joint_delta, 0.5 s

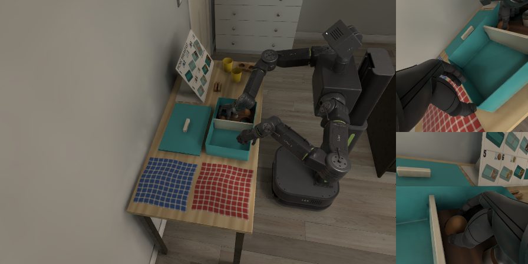R joints 90 -5 -104 72 -130 80 -44, 597 111 47, 27 30 -92, 75 -67 0, 34, tips 13 13 105, 20 58 105, 6 60 105, -8 36 47, -18 35 43. L joints 34 90 -25 127 77 -65 32, 442 341 146, 0 0 -100, -99 14 0, 44, tips 13 -11 105, 20 -68 105, 6 -68 105, -9 -34 55, -18 -33 49. Torso joints 621. Base. Camera 436 1162 1229, 19 -61 -77, -98 -20 -7

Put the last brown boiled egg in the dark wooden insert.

R501501501500501500499504t500499500i500503500m500502500r500499500l500500500 L500500500500500500500501t500500500i500500500l500500499 B500500500
